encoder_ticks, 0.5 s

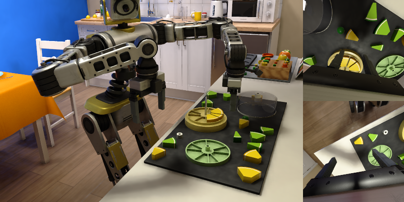R joints 88 59 -73 113 -85 104 -126, 400 -251 1013, 0 0 -100, 0 100 0, 110. L joints 96 28 -101 84 -84 82 79, 500 125 928, -1 0 -100, 42 -91 -1, 56. Torso joints 398. Base. Camera 984 -874 1411, -62 68 -39, 75 66 -5
3045,2715,1214,3329,1078,3232,620,110,3139,2368,894,3001,1097,2985,2950,56,398,0,0,2048

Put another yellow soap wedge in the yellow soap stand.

3045,2714,1214,3328,1078,3232,620,110,3076,2365,884,2903,1064,2943,2664,56,398,0,0,2048
